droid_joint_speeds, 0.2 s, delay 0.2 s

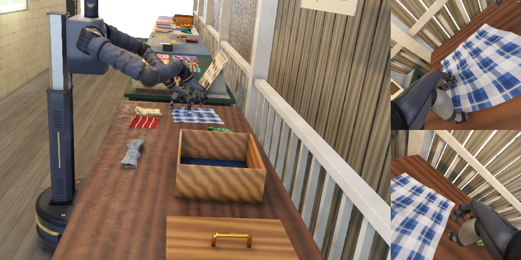R joints 66 28 -78 94 35 -77 69, 606 -80 108, 0 0 -100, 100 -2 0, 26, tips 15 26 124, 24 67 125, 6 68 125, -10 40 66, -21 39 59. L joints 64 38 -95 104 27 -68 85, 537 131 15, -1 0 -100, -100 -5 0, 79, tips 15 0 124, 23 -93 125, 7 -96 125, -10 -40 66, -21 -39 60. Torso joints 696. Base. Camera 325 -2143 686, 13 93 -33, 99 -11 8

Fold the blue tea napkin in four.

[0.00, 0.00, 0.00, 0.00, 0.00, 0.00, 0.00, 0.72, 0.000, 0.000, 0.000, 0.000, 0.000, 0.000, 0.000, 0.000, 0.000, 0.000, 0.000, 0.000, 0.000, 0.000, 0.000, -0.04, 0.02, -0.01, 0.08, -0.06, -0.05, 0.05, 0.20, 0.000, 0.000, 0.000, 0.000, 0.000, 0.000, 0.001, 0.008, -0.002, 0.000, 0.000, 0.000, 0.000, 0.000, 0.000, 0.000, 0.000, 0.000, 0.00]
